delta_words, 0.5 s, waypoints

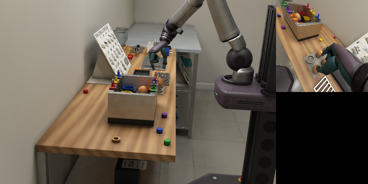R 120 471 1766, 11 97 -22, -89 0 -45, 27, tips 15 18 124, 15 76 125, 6 43 74, -10 40 66, -21 39 60. Base. Camera 593, 1 33 95, 100 -3 0

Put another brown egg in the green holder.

R right 5 down 33 away 21 tipnear 1 cw 3 open 1t500500500i500500500m500500500r500500500l500500500 B500500500
